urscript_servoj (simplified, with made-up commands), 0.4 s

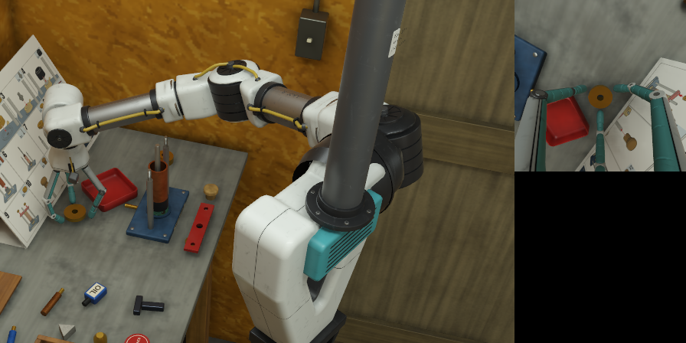R joints 72 16 -95 61 79 -73 19, 686 -98 839, 0 0 -100, 88 48 0, 61, tips 0 -37 199, 32 18 199, -32 18 199. Torso joints 468. Base. Camera -365 636 2078, 45 -60 -66, -76 -65 8
servoj([1.2645, 0.2837, -1.6563, 1.0693, 1.3820, -1.2797, 0.3296])
rq_move(166)
set_thumb([0.000, -0.037, 0.199])
set_index([0.032, 0.018, 0.199])
set_middle([-0.032, 0.018, 0.199])
set_torso([0.468])
set_base([0.000, 0.000, 0.0000])

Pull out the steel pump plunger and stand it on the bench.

servoj([1.2785, 0.2961, -1.6477, 1.0976, 1.3841, -1.2993, 0.3415])
set_middle([-0.032, 0.019, 0.199])
